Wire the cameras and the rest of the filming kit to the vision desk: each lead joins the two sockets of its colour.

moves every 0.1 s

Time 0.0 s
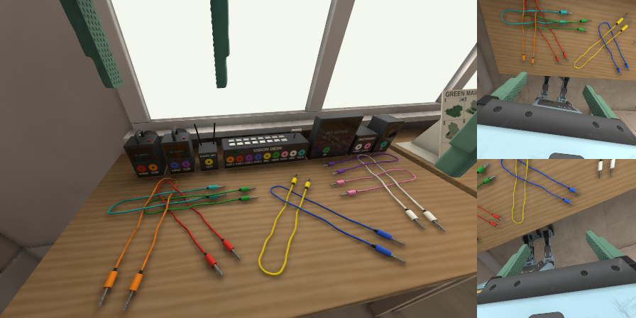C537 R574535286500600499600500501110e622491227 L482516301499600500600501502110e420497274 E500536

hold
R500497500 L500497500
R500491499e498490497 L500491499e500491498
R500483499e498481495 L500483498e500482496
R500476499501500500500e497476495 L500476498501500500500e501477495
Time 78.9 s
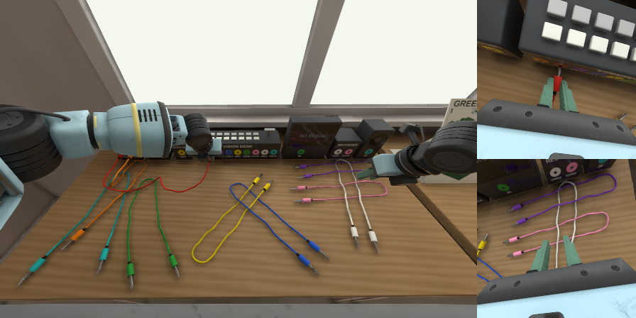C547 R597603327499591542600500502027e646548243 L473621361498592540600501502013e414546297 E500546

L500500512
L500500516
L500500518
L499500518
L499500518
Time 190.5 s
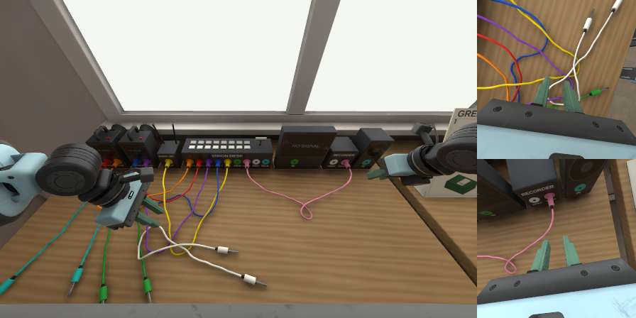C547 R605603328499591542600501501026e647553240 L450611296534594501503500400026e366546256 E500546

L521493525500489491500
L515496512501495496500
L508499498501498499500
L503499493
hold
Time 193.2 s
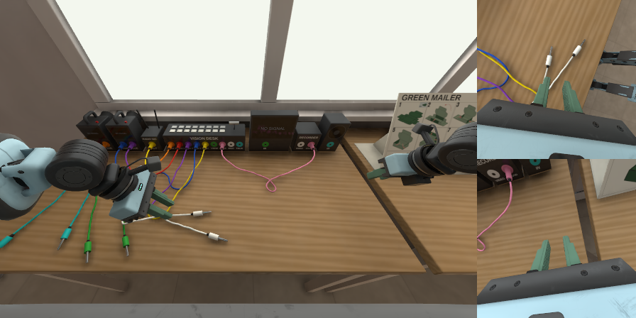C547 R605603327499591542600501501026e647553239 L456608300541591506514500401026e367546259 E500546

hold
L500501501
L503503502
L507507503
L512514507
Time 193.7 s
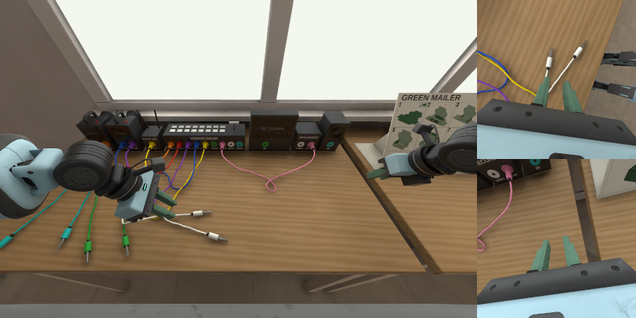C547 R605603327499591542600501501026e647553239 L458610302541591506514500401026e369546261 E500546

L516521510
L519524512500501500500
L518525511
L517526510
L514527509e515510517
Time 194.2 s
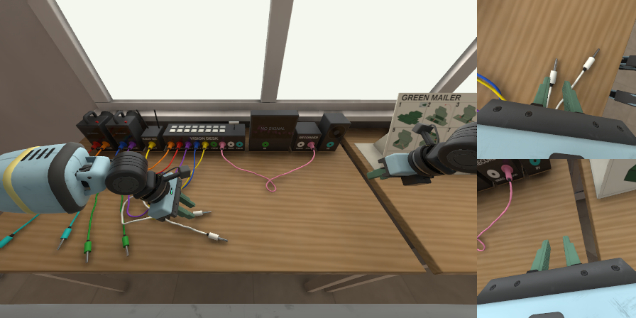C547 R605603327499591542600500501026e647553239 L467622307541591505513500401026e377552272 E500546

L510523507
L505518504
L502510501
L501505500
L500503500
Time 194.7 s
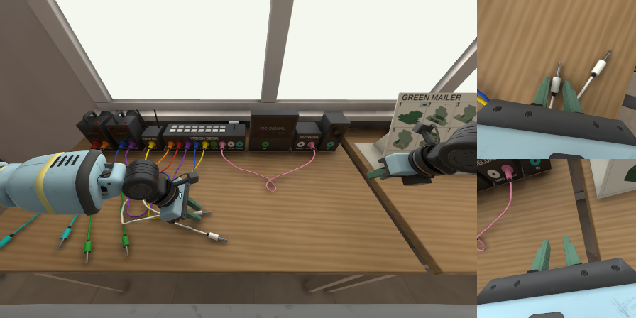C547 R605603327499591542600501501026e647552239 L470630309541591506513500401026e381555276 E500546

hold
L500501500
L500500500500500500474
hold
hold
hold
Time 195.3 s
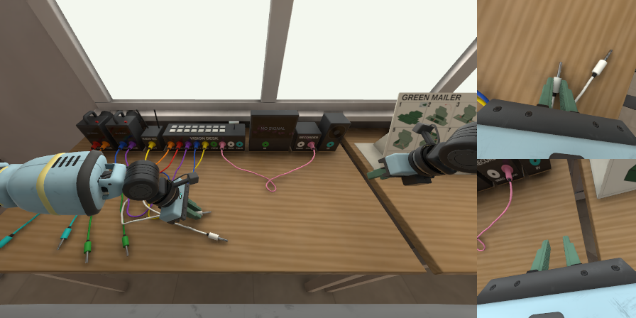C547 R605603327499591542600501501026e647553239 L470631309541591505513500401014e381555276 E500546

hold
hold
L500493500
L500484501
L501470504500495500500
L503460508500490500500e499481499
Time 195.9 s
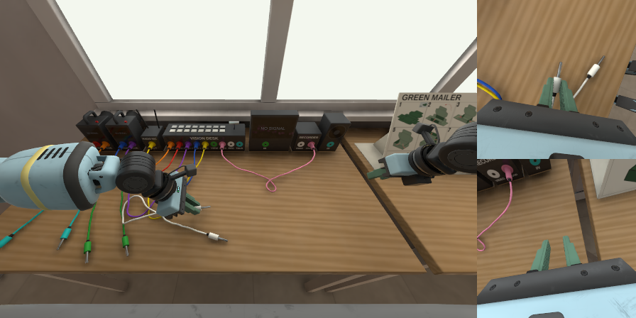C547 R605603327499591542600501501026e647553239 L470622310541591508518500402014e380552275 E500546

L507459519500482500500e505478505
L511465531500474500500e513480512
L514474538500471500500e519485517
L515478542500470500500e524488520
L517486544500470500500e530492523
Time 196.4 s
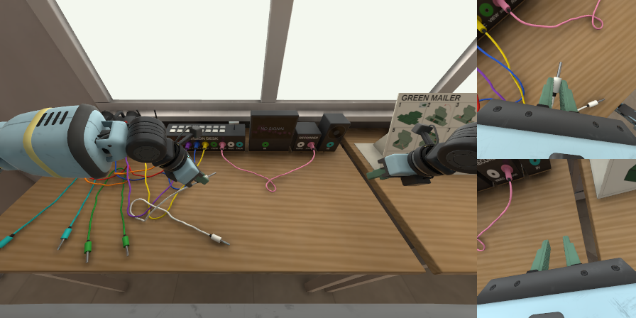C547 R605603327499591541600500501026e647552239 L476606328532591526562500422014e387543282 E500546

L520492545500470499500e535493524
L522499544501470500500
L523506543501470500500
L524512542500470500500
L524517540500471500500
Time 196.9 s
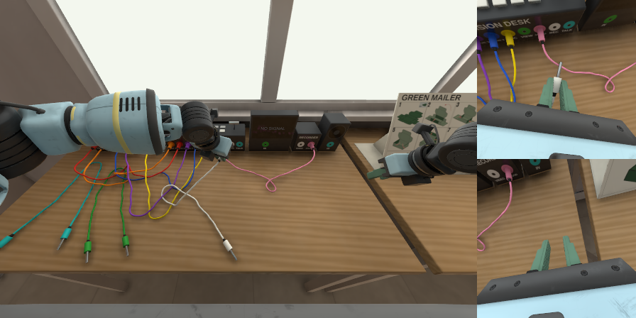C547 R605603327499591542600500501026e647553239 L488608352513591539594500467014e410543295 E500546

L521522539501472500500e553513516
L516524538501474500500e550516511
L510522531500481500500e540516506
L504519521500490500500e526514503
L500513513501496500500
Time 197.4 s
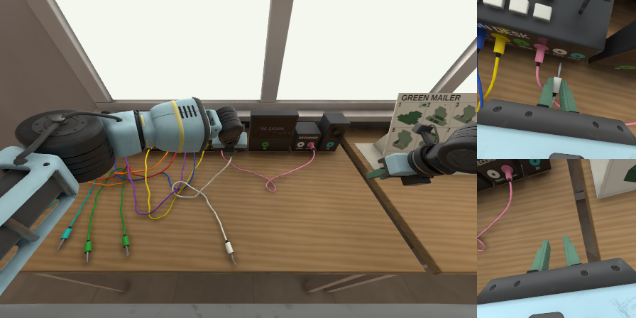C547 R605603327499591542600501501026e647553239 L494618367500591542600501499014e433551301 E500546

L499508507
L500503503
hold
hold
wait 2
L497500503498500500500
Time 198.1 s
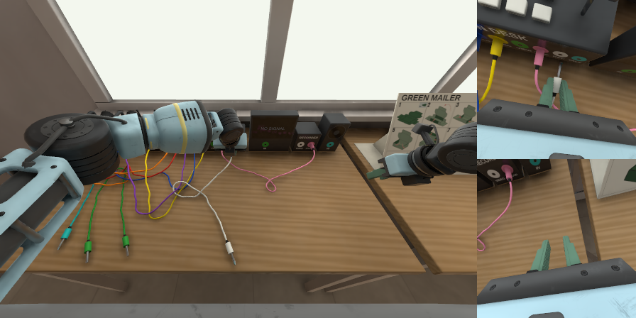C547 R605603327499591542600501501026e647553239 L494620369499590543600501500014e435552301 E500546

L496501507497500500500
L497501509497500500500
L500500508
L501499508
L500500507
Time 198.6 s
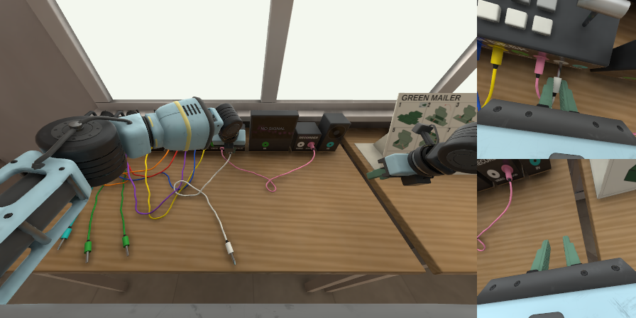C547 R605603327499591542600501501026e647553239 L493620373499592539600501500014e438554301 E500546

hold
L500500501
hold
hold
L500500506
L500500512
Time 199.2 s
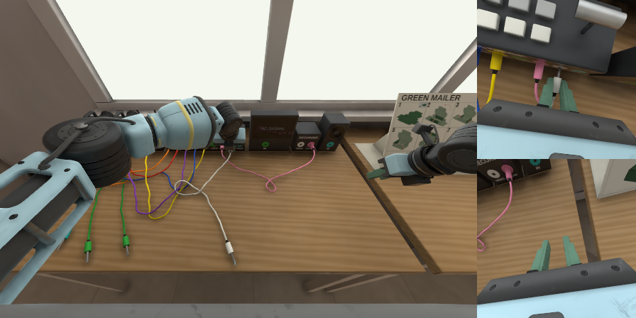C547 R605603327499591542600501501026e647553239 L493620376499592539600501500014e439554301 E500546

L499501516
L499501518
L499500518
L499500516
L499500511
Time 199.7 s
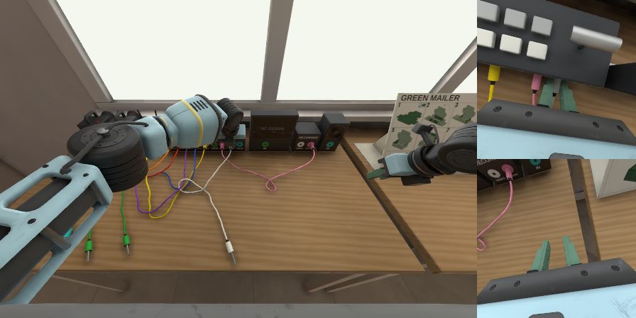C547 R605603328499591542600500501026e647553240 L493621381499593537600501500013e447557301 E500546

hold
L499500507503500499500
L499500503
hold
hold
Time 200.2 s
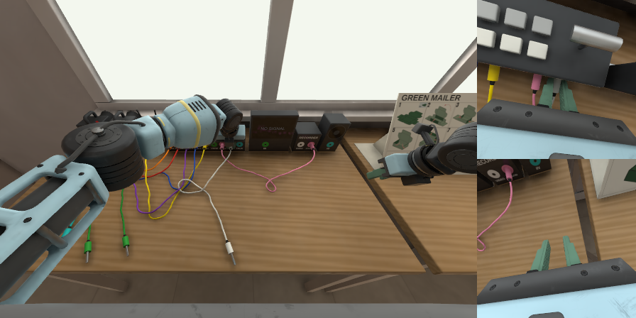C547 R605603327499591542600501501026e647553239 L493621380499592538600501500013e445556301 E500546

hold
L499499502
L499499500501500500512
hold
hold
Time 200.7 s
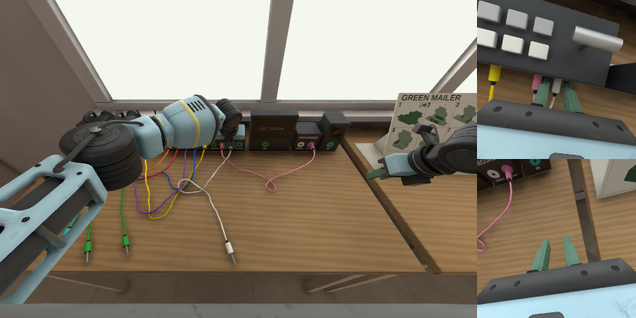C547 R605603327499591542600501501026e647553239 L493620380499592539600501500025e444556301 E500546

L501500500501500500500
L501500500
L500496498499500500500
L499490495499501500500
L500480489499505500500e484483501
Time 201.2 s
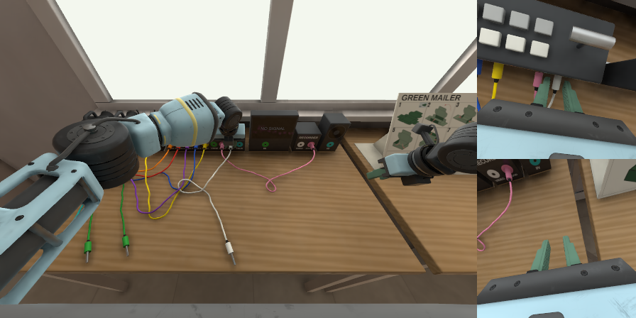C547 R605603327499591542600501501026e647553239 L493617379500592539600501499025e443555301 E500546

L500474483500511500500
L500477475500520500500
L500484469500528500500
L500489466500531500500
L500493464500532500500e462494492
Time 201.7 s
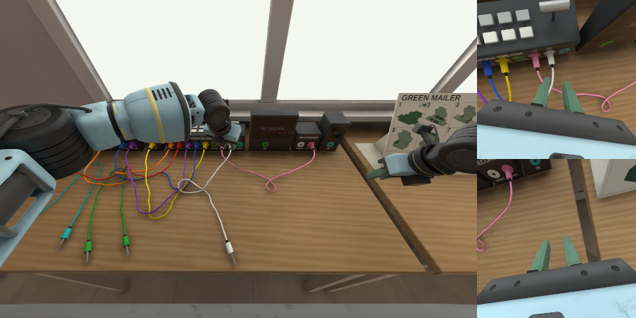C547 R605603327499591542600501501026e647553239 L493608363516592535590501457025e424547300 E500546

L501495463500533500500e467496492
L501496463500533499500e471500492
L501498463500532499500e474503492
L501498463500532500500e478503492
L500499463500532500500e482505493
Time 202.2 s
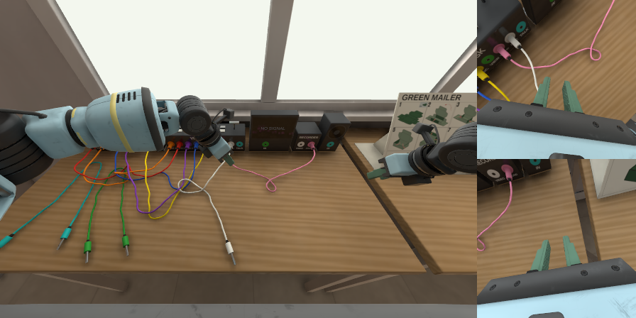C547 R605603327499591542600501501026e647553239 L494606343534592520549501413025e409547295 E500546

L500499463500532500500e483505493
L500501463499532500500e488506495
L501501463499532499500e491506496
L501502463500532499500
L500503463500532500500
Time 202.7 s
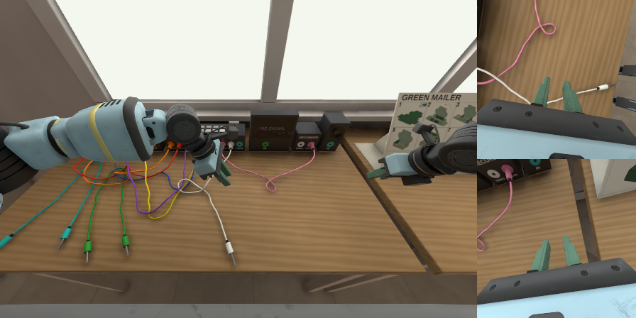C547 R605603327499591542600501501026e647553239 L494606323540591497492500400025e402550292 E500546

L500503463500532500500
L500504463499532500500
L500505464499532500500e504504502
L500505464499532499500e507503503
L500506464500532499500
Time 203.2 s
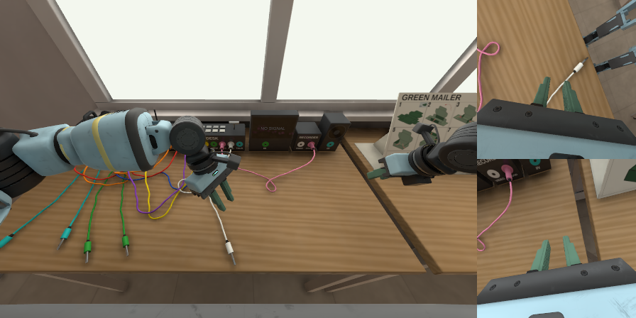C547 R605603327499591542600501501026e647553239 L494609303532591474437500422025e403553292 E500546

L500507464500532500500
L500510465499530500500
L500513467499528500500
L500515477500520500500e511506504
L500514487500511500500
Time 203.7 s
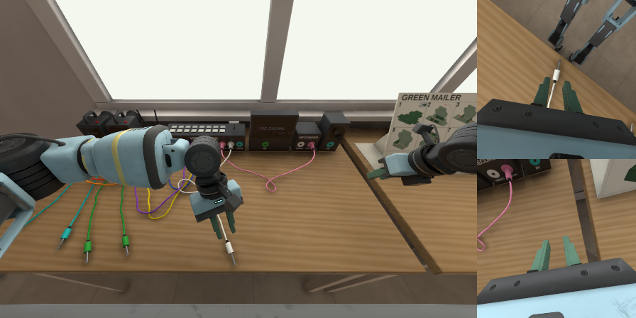C547 R605603327499591542600501501026e647552239 L494615288517591462409500460025e409558295 E500546

L500511495
L500507499
hold
hold
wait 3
L501504498
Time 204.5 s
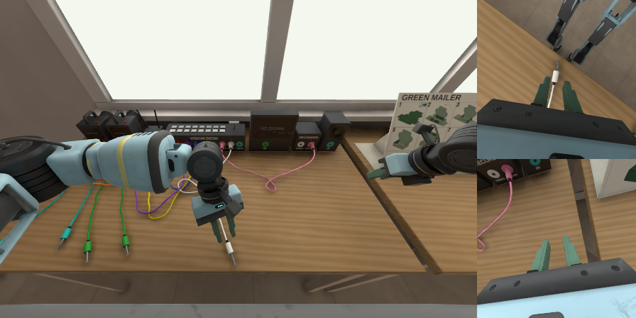C547 R605603327499591542600501501026e647553239 L494617287516591461408500461025e410559295 E500546

L502510496
L503519494
L503526493
L502525495
L501519498
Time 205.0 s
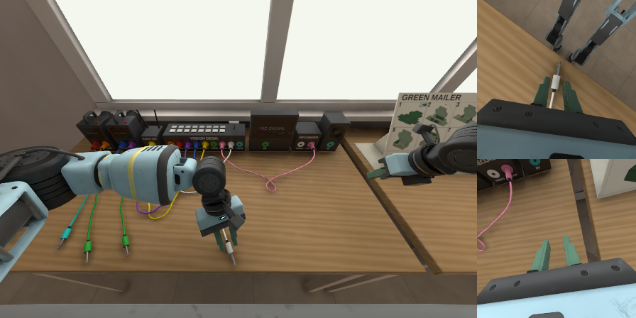C547 R605603327499591542600501501026e647553239 L496627284516591461408500461025e411565294 E500546

L500512499
L500506499
L500503500
hold
hold
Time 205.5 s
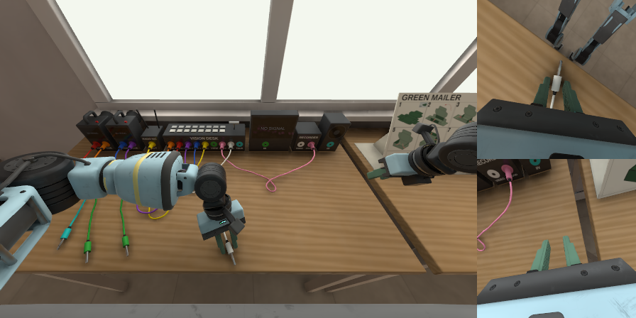C547 R605603327499591542600501501026e647553239 L496631284516591461408500461025e412567294 E500546

L500500500500500500474
hold
hold
hold
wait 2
R495500504 L501498500e501495501
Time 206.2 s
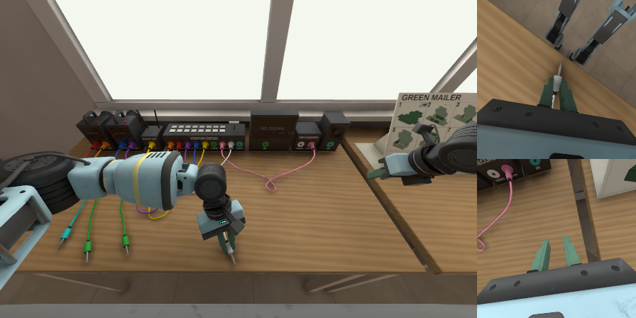C547 R605603327499591542600501501026e647553239 L496631284516591461408500461013e412567294 E500546

R490500508 L501494500500499500500
R486500511 L500488501500495500500
R485500512500500499500 L499484500500489500500
R488499510 L500481500500480500500
R493499506 L501481501500472500500
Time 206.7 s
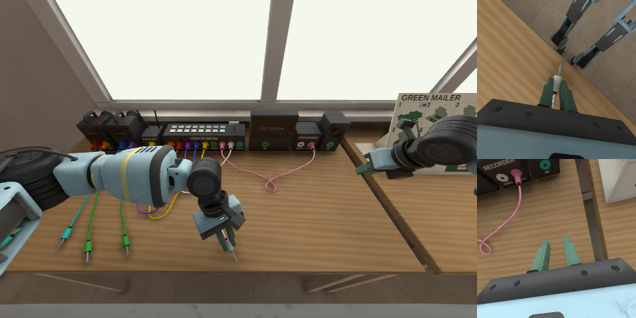C547 R599603332500591542600500501026e645554247 L496624284522591465416500446013e408563293 E500546

L502482505500469500500e481489494
R499500500 L503483508500469500500e485488495
L505485510500468500500e487491495
L506486512500468499500e491491496
L506488513499468499500
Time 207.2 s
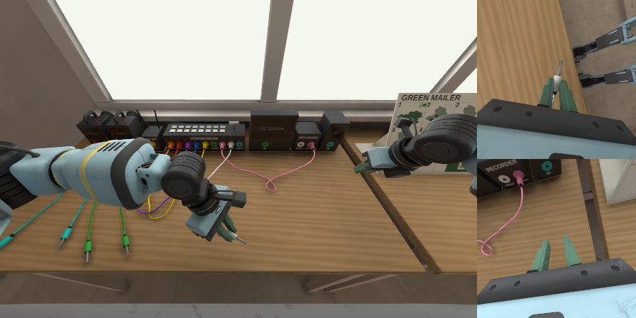C547 R598603333500591542600500501026e644554248 L498616288539591484460500408013e400558290 E500546

L506489514499468500500
L506490516500468500500
L506491516500468500500
L506492516500468500500
L507492516500468500500
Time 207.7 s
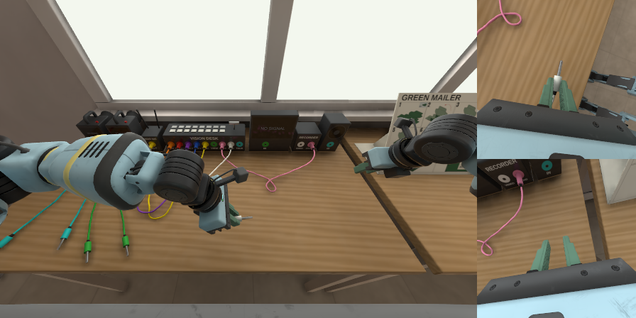C547 R598603333500591542600500501026e644554248 L501610297541591508518500402013e401556291 E500546

L507493517500468500500e516495508
L507493517500468500500e518495509
L507494517500467500500e521497509
L507493517500467500500e524498509
L506493517500468500500e526498509
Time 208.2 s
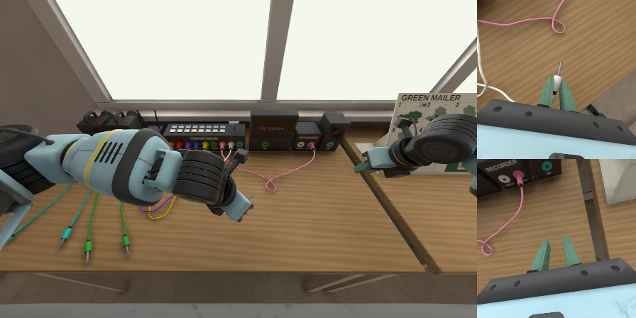C547 R598603333500591542600500501026e644554248 L504607305531591528566501425013e412554296 E500546

L506494516500468500500e527498509
L507494516500468499500e529497508
L507494517500468499500
L506494517500469500500
L506494516500472500500
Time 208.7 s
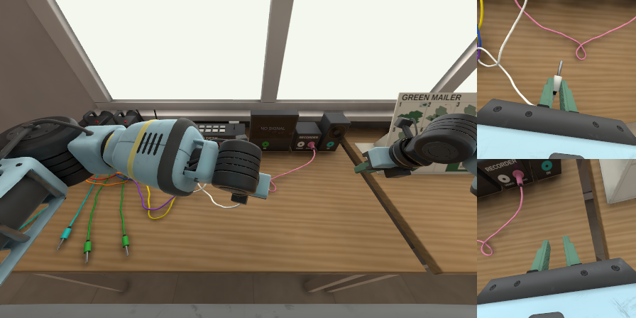C547 R598603333500591542600500501026e644554248 L508603315508591542598500481013e427553300 E500546

L506495513500481500500
L504497509500490500500
L502498505500496500500
L501498503
hold
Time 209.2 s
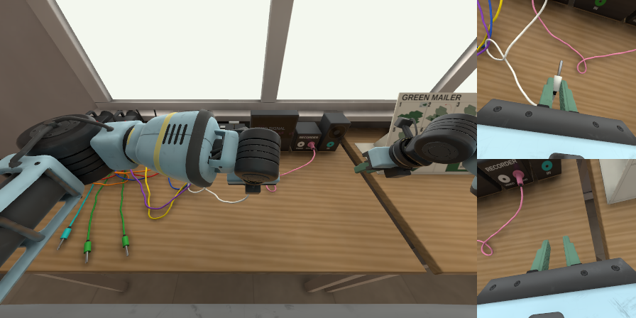C547 R598603333500591542600500501026e644554248 L510601320499590543600500500013e433552301 E500546

L500500500500500500500
hold
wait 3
B503497500
B507491500
B511484500
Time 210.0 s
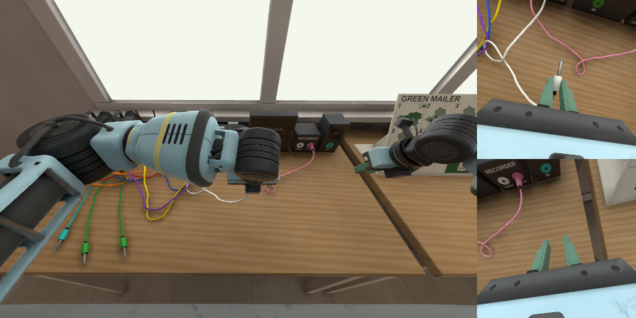C547 R598602333500591542600499501026e644554247 L510601320500590543600500500013e433552301 E500546

B515478500
B518473500
B521469500
B523467500
B524465500
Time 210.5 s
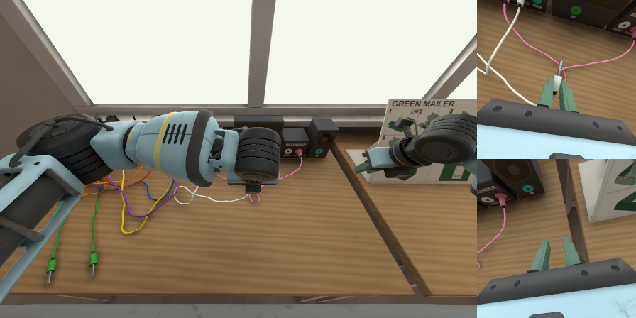C547 R598603333500591542600500501026e643554246 L510601320500590543600500500013e431552299 E500546

B523465501
B522467501
B521470500
B518474500
B515479500
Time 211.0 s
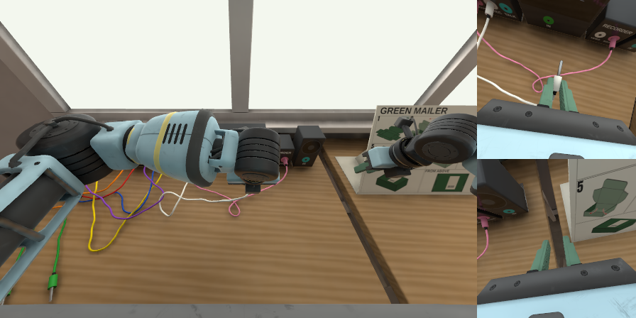C547 R598603333500591542600500501026e643554246 L510601320499591543600501500013e432552300 E500546

B511484500
B506490500
hold
hold
L499499499
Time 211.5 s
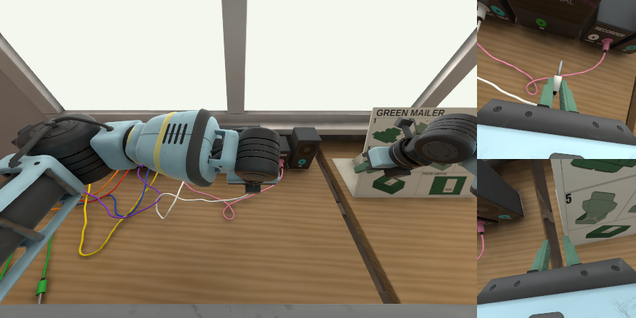C547 R598603333500591542600500501026e645554248 L510601320499590543600500500013e433552301 E500546

hold
hold
hold
hold
L506503504
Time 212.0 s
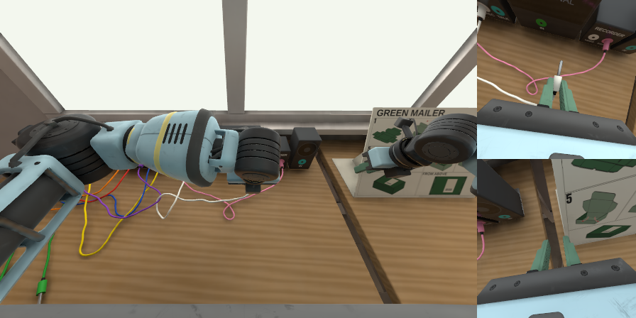C547 R598603333500591542600500501026e644554248 L510601320500590543600500500013e433552301 E500546

L515507511
L529514520
L540520529
L542525535
L537527536e541511494
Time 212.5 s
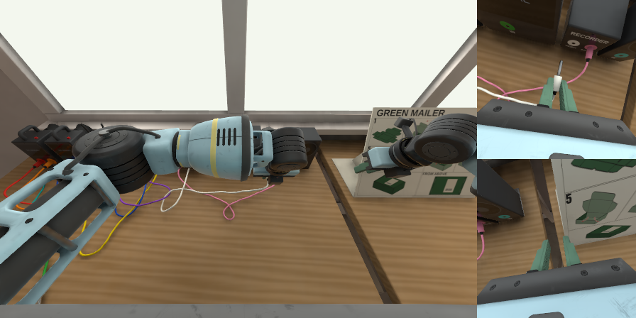C547 R598603333500591542600500501026e644554248 L527611334499591542600501500013e449557300 E500546

L524525532
L512521525501500499500
L503514516
L501508508
L500504503
